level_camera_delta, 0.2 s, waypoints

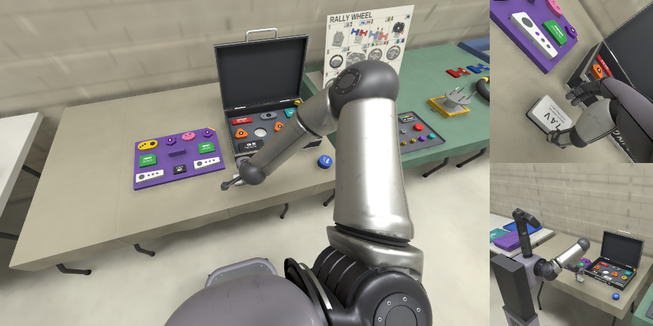R -10 609 340, 0 100 0, -22 0 98, 52, tips 12 7 105, 20 72 106, 6 71 105, -8 34 55. Base. Head -14 57. Camera 663, 0 84 54, 100 0 0

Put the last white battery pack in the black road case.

R502523502500500500491t501504500i500499500m500498500r500500501 B500500500
